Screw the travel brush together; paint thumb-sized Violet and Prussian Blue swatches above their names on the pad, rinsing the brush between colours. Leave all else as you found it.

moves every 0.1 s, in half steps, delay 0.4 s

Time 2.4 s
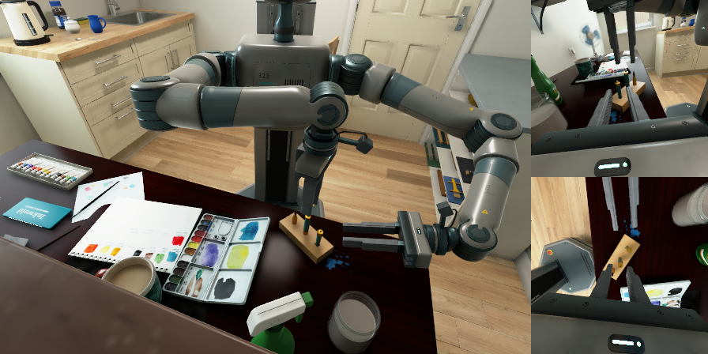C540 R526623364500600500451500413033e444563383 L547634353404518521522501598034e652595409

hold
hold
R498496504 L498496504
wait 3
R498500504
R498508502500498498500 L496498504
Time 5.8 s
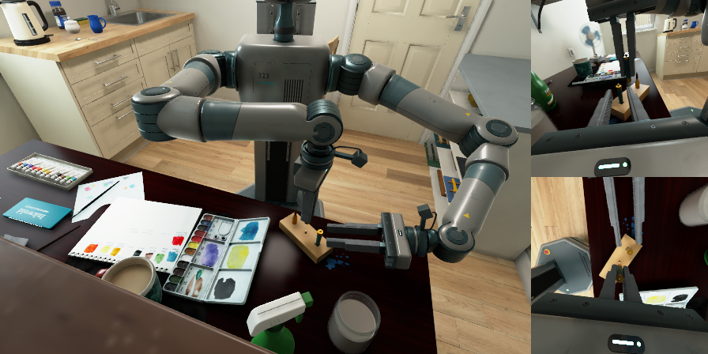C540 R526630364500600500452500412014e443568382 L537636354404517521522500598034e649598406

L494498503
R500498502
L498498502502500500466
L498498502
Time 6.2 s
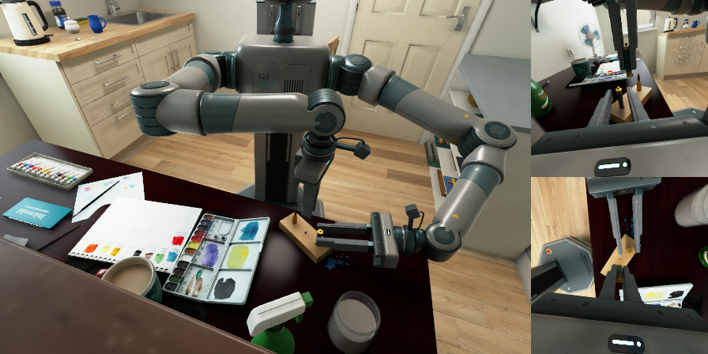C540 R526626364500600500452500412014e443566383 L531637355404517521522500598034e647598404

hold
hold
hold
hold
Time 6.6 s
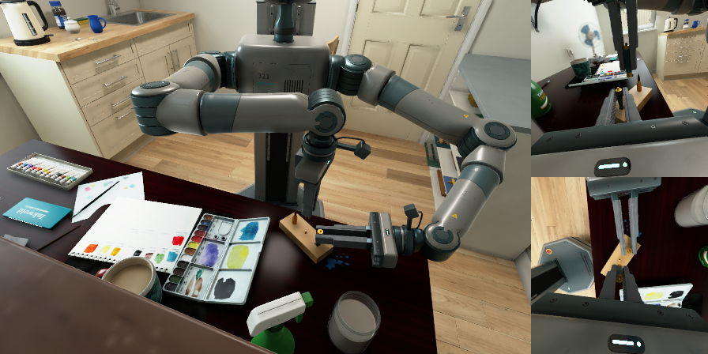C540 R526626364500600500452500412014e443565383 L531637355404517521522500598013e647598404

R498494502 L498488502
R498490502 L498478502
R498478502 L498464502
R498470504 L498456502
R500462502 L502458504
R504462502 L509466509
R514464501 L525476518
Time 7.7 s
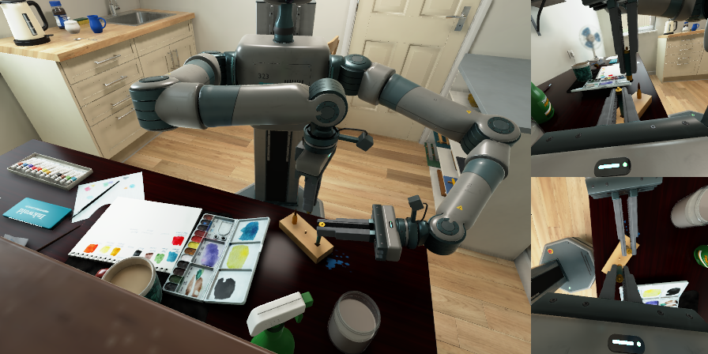C540 R526621364500600500452500412014e444562383 L531630356404517521522499598013e649595404

R561494493 L517498515
R545502494
R528506496
R512508499
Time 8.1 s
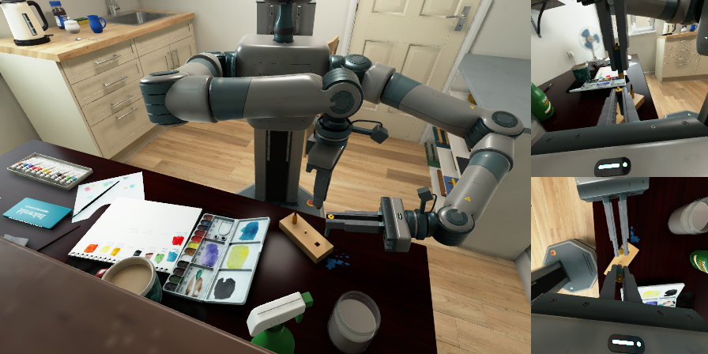C540 R533616363500600501452501412014e451560383 L538628360404517521521500598013e654594410

R504508502e504502500
hold
L500498502
hold
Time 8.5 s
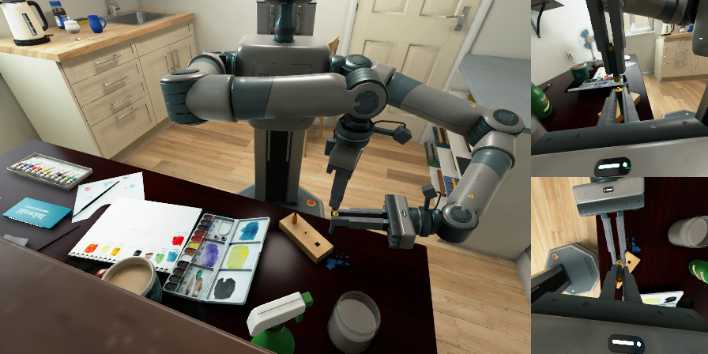C540 R541616362500600501452500412014e460559384 L540628362404517521522499598013e656594412

hold
hold
hold
hold
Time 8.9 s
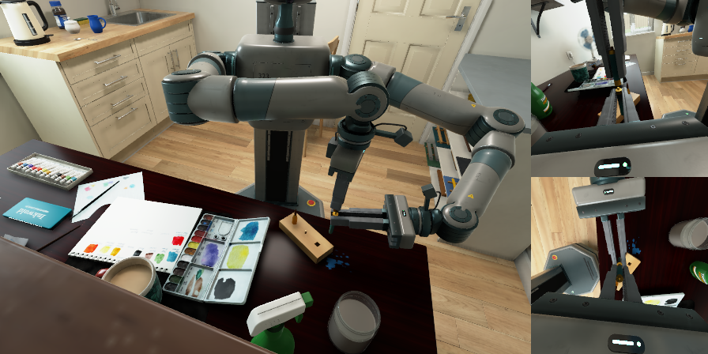C540 R542617362500600500452500412014e460559384 L540628362404517522522499598013e656594412

R500498502
R500500502
R500502502
R500504502
R500506502
R500508502
R498508502
R498508502500506500500
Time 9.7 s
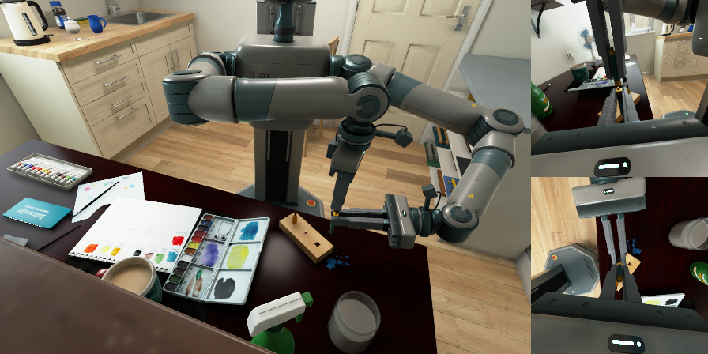C540 R542618362500600500452500412014e460559384 L540628362404517521522499598013e656594412

R498504502500546500500
R498500502500590500500
R498498502500626500500
R498498502500642500500
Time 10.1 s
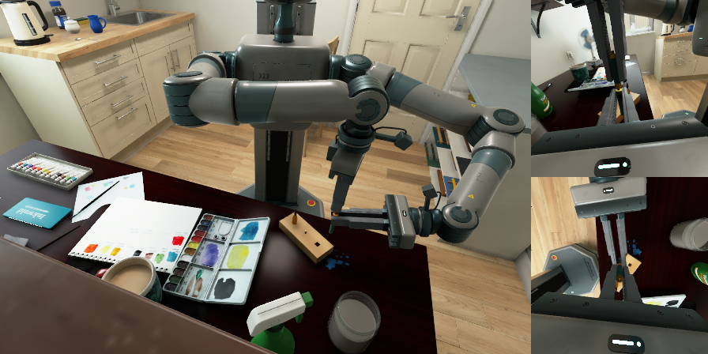C540 R542619362500600500452500412014e460560383 L540628362404517521522499598013e656594412

R498498502500646500500
R498498502500648500500e499478506 L498496502498500500500
R498498502500648500500
R498498502500648500500
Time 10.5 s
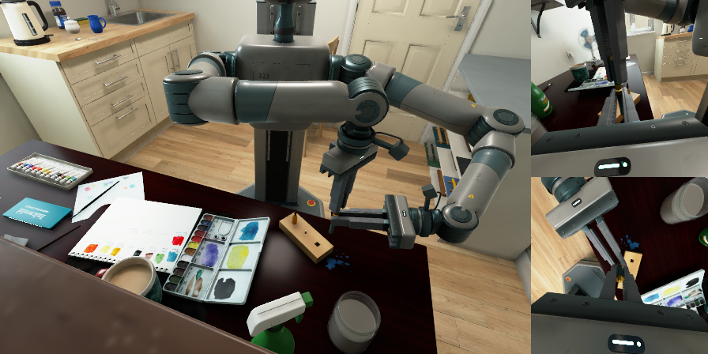C540 R542620362500600500417500445014e460560384 L540628362404517521522499598013e656594412

R498498502500648500500
R498500502500650500500 L500498502
R498500502500652500500e505472508
R498500504500654500500
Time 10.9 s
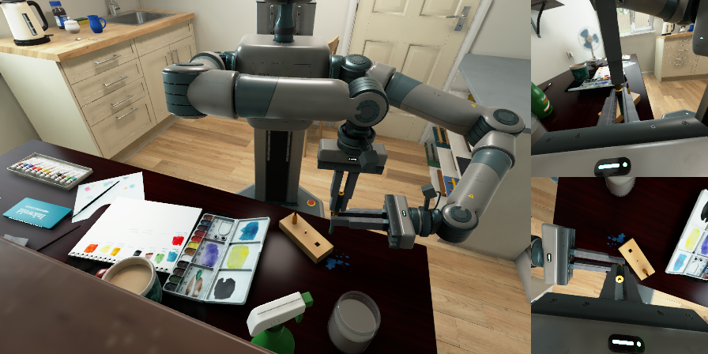C540 R542620362500600500403500525014e460556384 L540628362404517521522499598013e656594412

R498498504500656500500
R498498504500656500500
R498498504500654500500
R498498502500654500500
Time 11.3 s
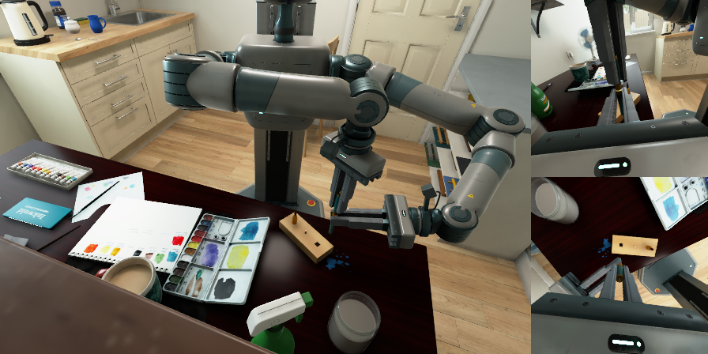C540 R542620362500600500455500589014e460552385 L540628362404517521522500598013e656594412

R498498504500654500500e511466513
R498498504502656500500
R498498504500656500500
R498498504502654500500e518460520
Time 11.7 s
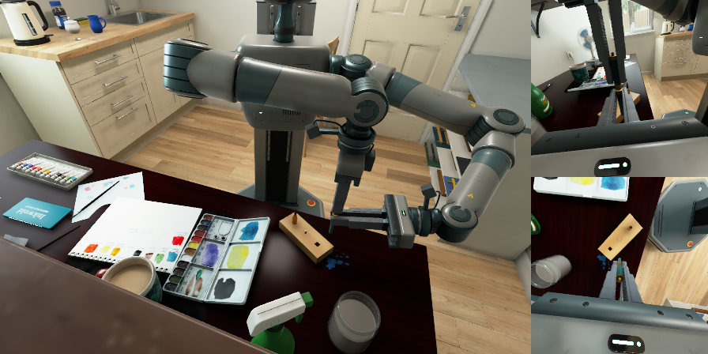C540 R542620362500600500540500592014e461546387 L540628362404517522522500598013e656594412

R498496504500654500500 Le498492496
R498494504500654500500
R499494506500654500500
R499494506502654500500
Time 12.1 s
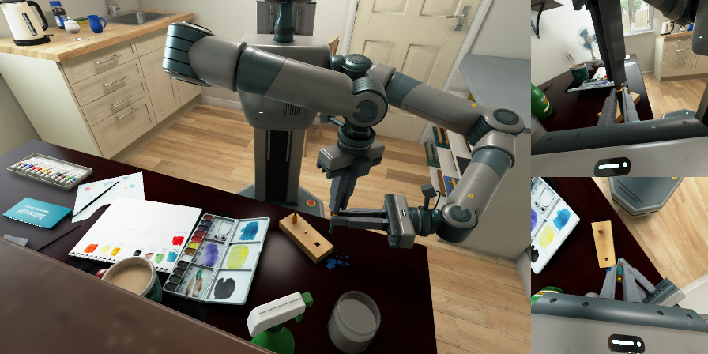C540 R542620361500600500592500538014e462540389 L540628362404517522522500598013e656594412

R500494504502656500500
R500494504502654500500
R500494504500624500500
R500494504500578500500
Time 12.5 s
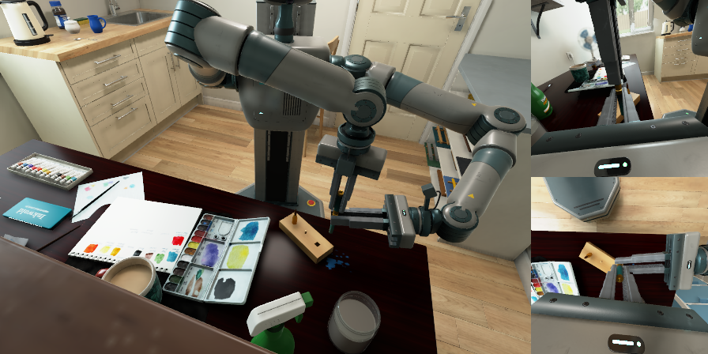C540 R542620361500600500583500444014e465533394 L540628362404517522522500598013e656593412

hold
hold
hold
hold
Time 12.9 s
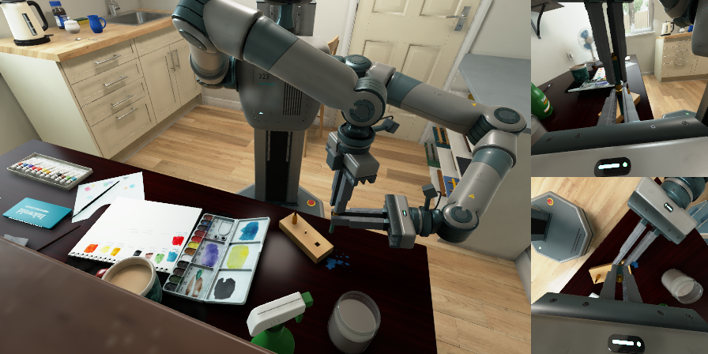C540 R542620361500600500518500402014e469526398 L540628362404517522522500598013e656592412

R500498504500450500510
R500500504500400500500
R498502504500358500500
R496502502500346500500
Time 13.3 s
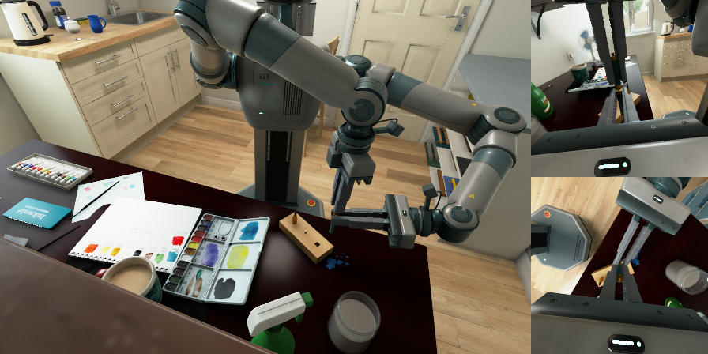C540 R542619361500600500508500400014e470524399 L540628362404517522522500598013e656592412

R496500502500342500500
R498498502500342500500
R500498502500342500500e484548475
R498498502500342498500
